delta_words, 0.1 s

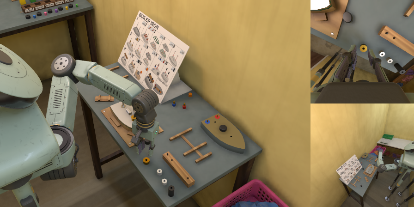R -33 954 802, -1 100 1, 88 1 -47, 31. Base. Camera 1023, 0 67 75, 100 0 0

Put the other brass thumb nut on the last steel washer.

R right 2 down 10 near 5 ccw 3 tipright 1 B500500500
